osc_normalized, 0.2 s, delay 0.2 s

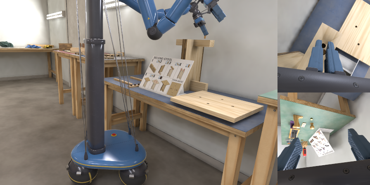R 394 -576 1220, 46 -49 -74, 71 70 -2, 94. L 672 -217 1157, 27 -46 -85, -86 -50 0, 11. Base. Camera -505 -1345 1089, 47 85 -26, 88 -47 4

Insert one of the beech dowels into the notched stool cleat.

[0.000, 0.000, 0.000, 0.000, 0.000, 0.000, -1.00, 0.013, -0.033, -0.004, 0.000, 0.000, 0.000, 0.99, 0.000, 0.000, 0.000]
